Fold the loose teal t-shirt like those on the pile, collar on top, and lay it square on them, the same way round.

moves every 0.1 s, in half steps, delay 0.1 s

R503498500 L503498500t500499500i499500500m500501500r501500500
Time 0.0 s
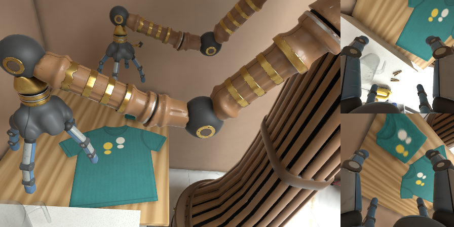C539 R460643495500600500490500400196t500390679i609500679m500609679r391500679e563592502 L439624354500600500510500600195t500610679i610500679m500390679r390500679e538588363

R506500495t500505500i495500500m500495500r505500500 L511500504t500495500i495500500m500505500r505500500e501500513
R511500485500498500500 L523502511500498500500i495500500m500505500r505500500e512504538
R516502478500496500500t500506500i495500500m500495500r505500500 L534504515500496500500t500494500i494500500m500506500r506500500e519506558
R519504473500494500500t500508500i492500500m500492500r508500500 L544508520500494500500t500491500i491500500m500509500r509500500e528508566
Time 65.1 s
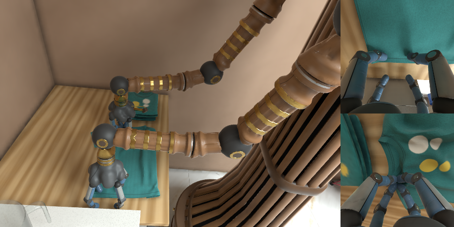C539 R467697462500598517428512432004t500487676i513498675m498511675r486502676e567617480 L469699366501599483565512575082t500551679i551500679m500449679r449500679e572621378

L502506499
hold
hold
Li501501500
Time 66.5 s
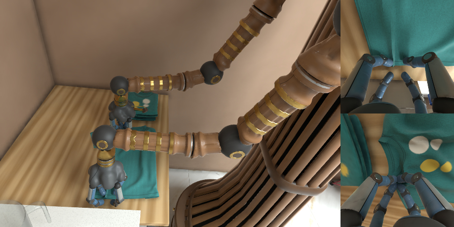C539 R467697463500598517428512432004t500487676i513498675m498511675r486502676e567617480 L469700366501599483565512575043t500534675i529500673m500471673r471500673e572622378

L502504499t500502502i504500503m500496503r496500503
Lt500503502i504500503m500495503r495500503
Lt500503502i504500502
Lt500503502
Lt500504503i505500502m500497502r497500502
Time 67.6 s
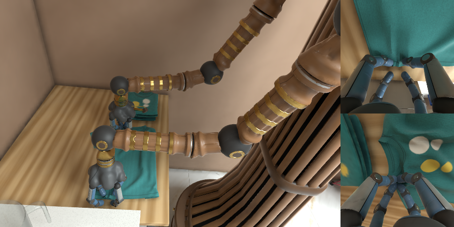C539 R467697463500598517428512432004t500487676i513498675m498511675r486502676e566617480 L469701366501599483565512575033t500529675i524500673m500476673r476500673e572621378

L502502499t500496500i495500499m500504500r504500500
Lt500497500m500503500r503500500
Li499500501m500501501r501500501
L503502500t500501502i502500502m500498502r498500502
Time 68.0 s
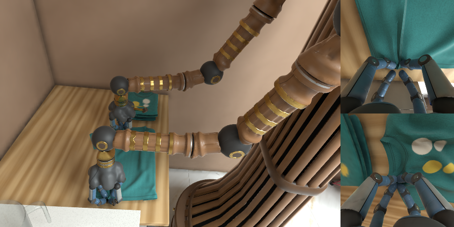C539 R467697463500598517428512432004t500487676i513498675m498511675r486502676e567617480 L469701366501599483565512575022t500524674i518500672m500482672r481500672e572621378

Lt500504503i505500504m500495504r495500504
L502502499i506500504m500494504r494500504
Lt500502502i500500501m500500501r500500501
L503504497i499500500m500501500r501500500
Lt500499501i496500499m500506498r506500498
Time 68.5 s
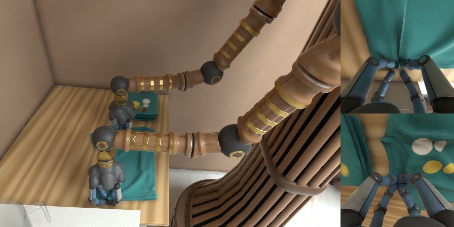C539 R467697463500598517428512432004t500487676i513498675m498511675r486502676e566617480 L469701366501599483565512575026t500523675i521500675m500478676r477500676e572621378

Lt500496499i491500496m500510495r510500495
Lt500496499i491500496
Lt500496499i492500496m500507497r507500497
hold
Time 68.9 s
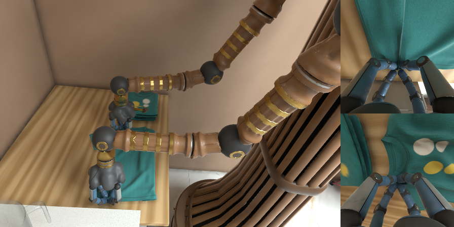C539 R467697463500598517428512432004t500487676i513498675m498511675r486502676e566617480 L469701366501599483565512575012t500519673i513500672m500487671r487500671e572621378

L503502500i497500499r503500500
L503504500t500499500i497500499m500503499
Lt500499500r503500499
Li497500499m500503499
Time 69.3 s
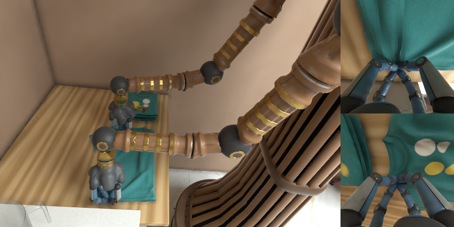C539 R467697463500598517428512432004t500487676i513498675m498511675r486502676e567617480 L469702366501599483565512575008t500516673i511500671m500488672r489500672e572621377

L500504497t500499501m500503499
hold
L502504499i496500499m500504499r503499499
Lt500499500m500504498
Lt500498500m500505498r504500498
Li495501498
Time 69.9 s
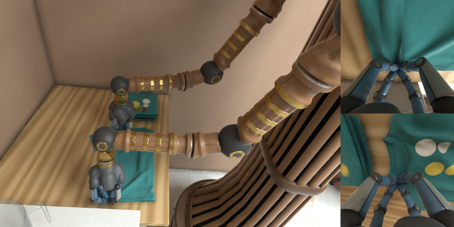C539 R467697463500598517428512432004t500487676i513498675m498511675r486502676e566617480 L469702366501599483565512575006t500515674i511499673m500489673r490501672e572621378

hold
Lt500498500r505499498
L502504499m500505497
Li494501497m500506497
Lt500497499
hold
Lr505499497
L502504499
Lm500507497
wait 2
R503494500 L502498499t500497499i493501497
R504492499500502500500 L503492500
R506488500 L505486503i493501496r505499497
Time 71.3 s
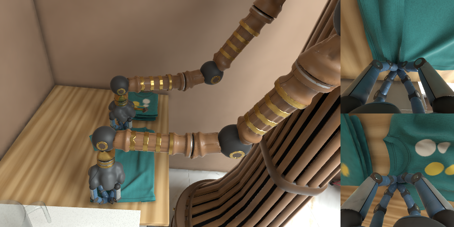C539 R467696463500598517427512432004t500487676i513498675m498511675r486502676e567617480 L469701366501599483565512575006t500515675i511499674m500489674r490501672e572622377

R507486499 L507480505499502498500t500495498m500507496r506499498
R510482499 L510476505i492501496
R511480501 L510472505m500508496
R513478502 L512470505
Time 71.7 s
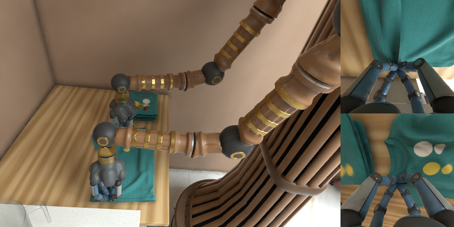C539 R468693462500599517427512432004t500487676i513498675m498511675r486502676e569618480 L470696367501598482566512574006t500514675i511499674m499489675r491501673e574622377

R514476504 L515468505t500495497i491501495m501509495r506499496
R515474502 L518468505t500494497
R515472505 L518468505r507498496
R517474507 L519468507
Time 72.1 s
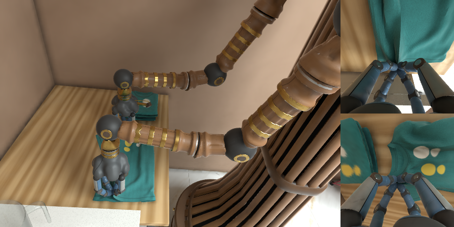C539 R471687463500599517427512432004t500487676i513498675m498511675r486502676e572619480 L473689368501598482566513574006t500514675i511499674m499489675r492502673e577623375

R517474507 L519468507m501509495
R515476505 L518472505
R512480505 L517478504
R508488503 L511486501
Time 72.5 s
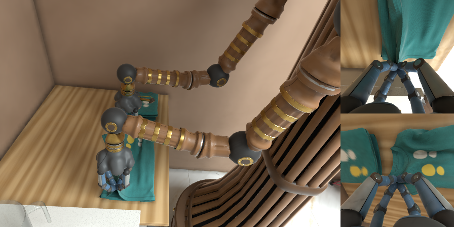C539 R474682464500599517427512432004t500487676i513498675m498511675r486502676e575620480 L477683369501598482566513574006t500514675i511499675m499489675r492502673e580624373

hold
L501500502m501510494
L501500502
hold
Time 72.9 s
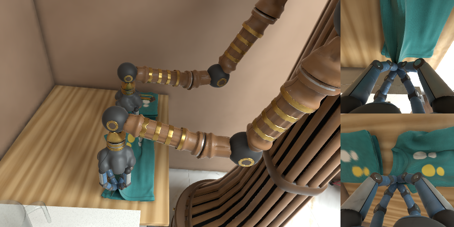C539 R474682465500598517427512432004t500487676i513498675m498511675r486502676e575620480 L477683370502598482566512574006t500514675i511499675m499489675r492502673e580624373

hold
hold
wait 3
R499504498 L494506502501500502500
R496510498 L486514502503500500500
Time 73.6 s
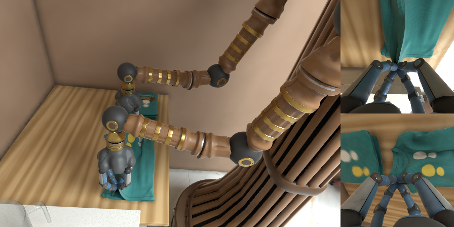C539 R474682464500598517427512432004t500487676i513498675m498511675r486502676e574620480 L477683370501598483566512575005t500514675i511499675m499489675r492502673e580624373

R492516497 L481518503504500502500
R492518497 L480520504506500500500
R492518497 L477522507507500502500
R489520496 L475524508507498502500
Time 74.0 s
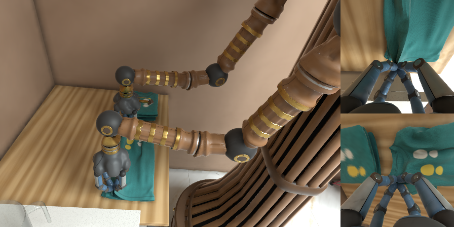C539 R472687464501598517427512432004t500487676i513498675m498511675r486502676e572619480 L472688371501599487565509575006t500514675i511499675m499489675r492502673e575622376

R489520496 L478526506507498502500
R490522495 L480526510507500502500
R490522495 L481524509507500502500
R489520496 L484522509510500502500
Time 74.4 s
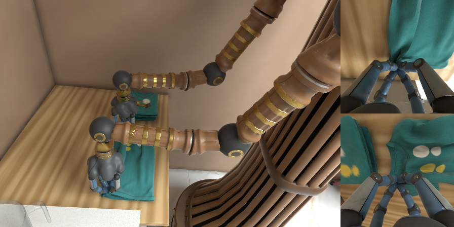C539 R469692463501598518427513433004t500487676i513498675m498511675r486502676e569618480 L466694373501600492565505576006t500514675i511499675m499489675r492502673e570621379

R490518498 L487522509510500502500
R492518497 L489520509508500503500
R493514495 L491514511507500502500
R495510497 L494512508506500500500
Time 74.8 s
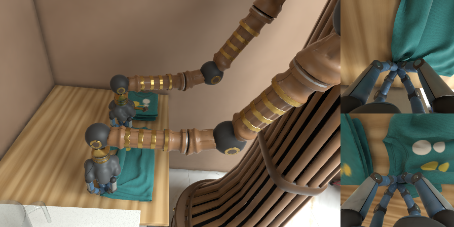C539 R467696462501598518427513432004t500487676i513498675m498511675r486502676e566617480 L463699375500600498565501576005t500514675i511499675m499489675r492502673e567620380

R499506498 Lt500497499i495501497m501505497r501498499
L503500500501500502500t500504502i505501502m501496502r492498504
R503498500 L503496500t500513503i516501504m501484504r481498506
L504492499t500508503i511501504m501490503r487499505
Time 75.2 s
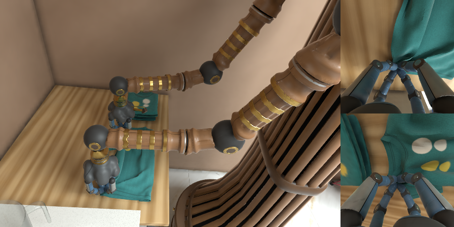C539 R466697462501598517427512432004t500487676i513498675m498511675r486502676e566617479 L463700376500600500565500576015t500519677i515500676m500484677r485500676e567620380

L507484496t500512502i516501503m500488502r487500503
L509478495t500504501i506500501m500495501r495500501
L512476495t500507500i508500500m500491500r491500500
L513476494t500501500i502500500m500497500r496500500
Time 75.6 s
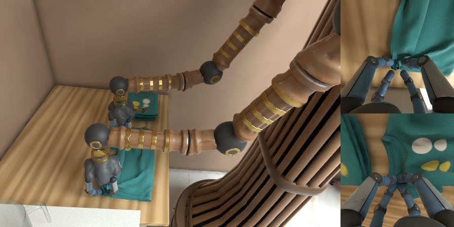C539 R466697462500598517427512432004t500487676i513498675m498511675r486502676e566617479 L464696375500600500565500576036t500529679i528500679m500473679r473500679e569620379

L515482492t500506500i506500500m500493500r492500500
L515488492t500510500i511500500m500489500r489500500
L510494496t500514500i514500500m500485500r486500500
hold
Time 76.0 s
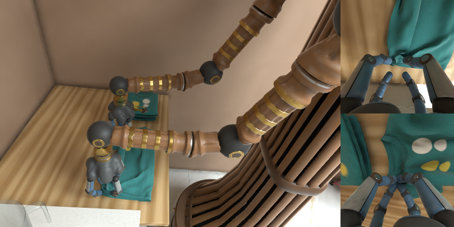C539 R466697462500598517427512432004t500487676i513498675m498511675r486502676e566617479 L467693374500600500565500576058t500539679i538500679m500462678r461500678e572621377

hold
hold
L501496502500494500500i501500500
L498492504500486500500t500502500i502500500m500499500r498500500e490494516
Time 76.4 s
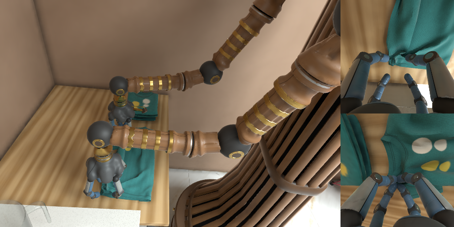C539 R466697462500598517427512432004t500487676i513498675m498511675r486502676e566617479 L467693374500600500563500577070t500545679i544500679m500455678r456500679e571621377

L497490505500482500500e489494521
L497490508500480500500t500503500i503500500m500497500r497500500
L497490505498476501500
L494486508498474501500t500502500i503500500m500497500r497500500
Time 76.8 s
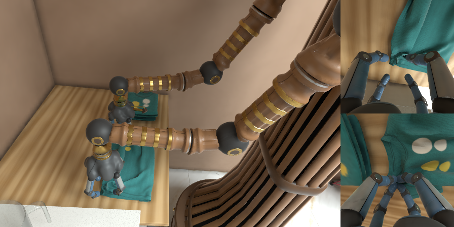C539 R466697462500598517427512432004t500487676i513498675m498511675r486502676e566617479 L466691375500600500550500586075t500547679i547500679m500453679r453500679e570621380

L495486510500472500500t500502500
L495486510500472500500t500503500i503500500m500497500r497500500
L495488507500472500500
L494486508500472500500t500502500i503500500m500497500r497500500
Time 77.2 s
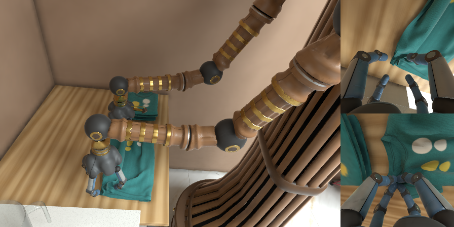C539 R466697462500598517427512432004t500487676i513498675m498511675r486502676e566617479 L464688377500600500531500595081t500550679i550500679m500450679r450500679e569619383

L495486510500472500500t500502500i503500500
L495488510500472500500t500502500m500497500r497500500
L495490507500476500500t500502500i502500500
L495490507500478500500t500502500i502500500m500498500r498500500
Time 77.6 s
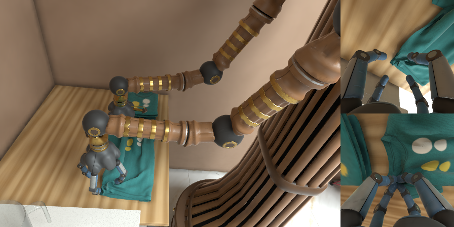C539 R466697462500598517427512432004t500487676i513498675m498511675r486502676e566617479 L462686379500600500510500599086t500553679i553500679m500447679r447500679e567618386

L497490505500480500500t500502500i502500500m500498500r498500500
L498490504500484500500
L500494503
L501498502498498501500
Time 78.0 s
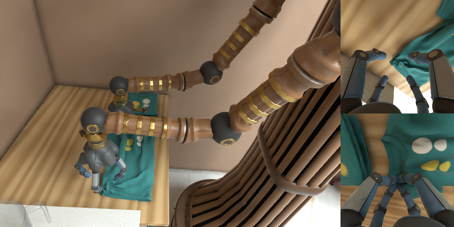C539 R466697462500598517427512432004t500487676i513498675m498511675r486502676e566617479 L461684380500600500499500600089t500555679i555500679m500445679r445500679e566617388

hold
hold
Li501500500
Lt500508502i513500502m500492502r488500502
Lt500526504i538500503m500474504r462500503
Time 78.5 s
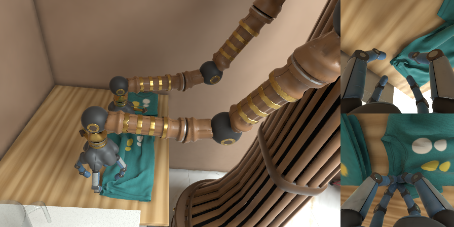C539 R466697462500598517427512432004t500487676i513498675m498511675r486502676e566617479 L461685380500600500499500600093t500556680i557500680m500444679r443500679e566617388

Lt500543502i573500489m500457502r426500489
Lt500541498i567500483m500459498r432500483
Lt500526497i545500482m500469496r455500482
Lt500515497i520500488r481500489
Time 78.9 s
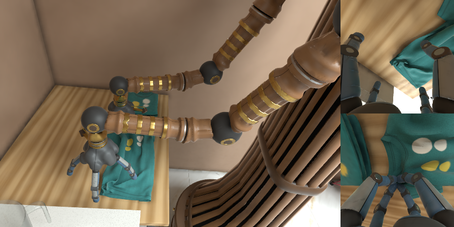C539 R466697462500598517427512432004t500487676i513498675m498511675r486502676e566617479 L461685380500600500499500600186t500603681i632500668m500397680r368500668e566617388

Lt500508498i512500492r488500491
Li509500493r491500493
Lt500494500m500503500
L503498497t500493500m500505500
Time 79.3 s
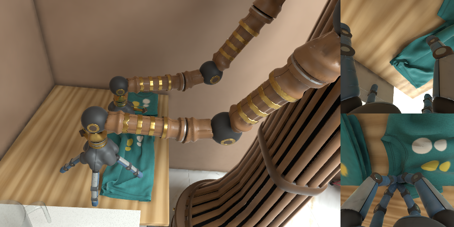C539 R466697462500598517427512432004t500487676i513498675m498511675r486502676e566617479 L461685380500600500499500600195t500609679i645500658m500391679r354500658e566617388

Lt500492500m500507500
L502500496t500492500m500510500
L502500493502500499500t500499501m500503501r501500501
Lt500503500m500499500r500500499
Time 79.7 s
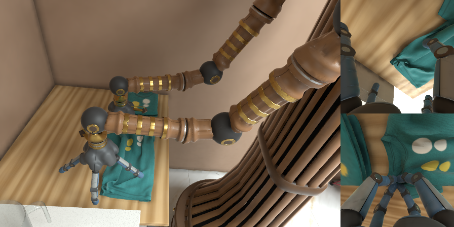C539 R466697462500598517427512432004t500487676i513498675m498511675r486502676e566617479 L461685379500600500499500600179t500600679i646500658m500401680r354500658e566617387

L502500496t500498499m500503499
L503502495t500490499m500509499r499500499
L503502495t500488499m500510499
L503502495t500490500m500511500
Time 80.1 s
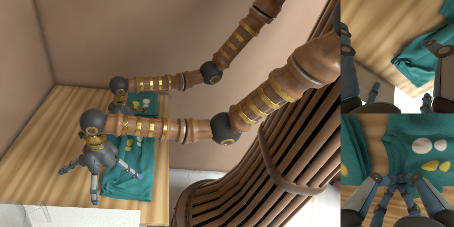C539 R466697462500598517427512432004t500487676i513498675m498511675r486502676e566617479 L461685378501600500499500600165t500593679i646500658m500408679r357500660e565617387

L502504493t500494500m500512500
L502506493t500496500m500512500
L502506496500500497500t500495500m500512500
L502506496t500493500m500512500
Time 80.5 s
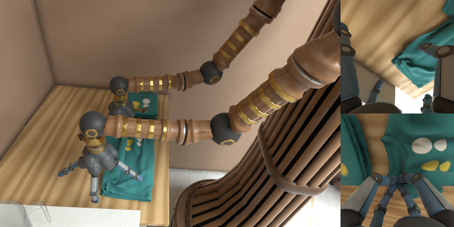C539 R466697462500598517427512432004t500487676i513498675m498511675r486502676e566617479 L461687377502600500499500600144t500585679i646500658m500421679r356500659e565617387

L500506494t500492500m500512500
L503506495t500491500m500512500
L505506496t500492500m500512500
L503510497t500492500m500512500
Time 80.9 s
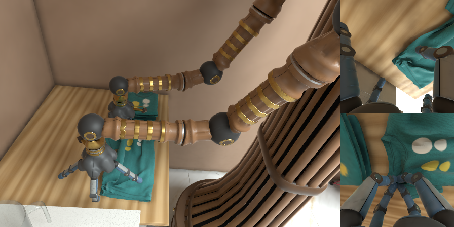C539 R466697462500598517427512432004t500487676i513498675m498511675r486502676e566617479 L461688375502600500499500600119t500575679i646500658m500436679r356500659e564617386

L502514496t500491500m500512500
L502516496t500488500m500512500
L502518496t500488500m500512500
L503522497t500488500m500512500
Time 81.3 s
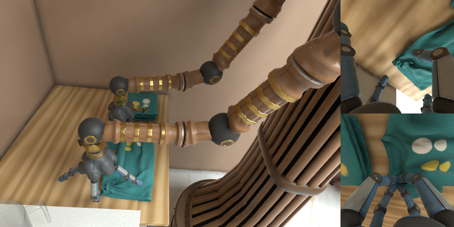C539 R466697462500598517427512432004t500487676i513498675m498511675r486502676e566617479 L461692375502600500499500600091t500561679i646500658m500450679r356500659e564617386

L503522497t500488500m500512500
L502520499t500488500m500513500
L502520499t500488500m500506500
L502518499t500488500m500506500
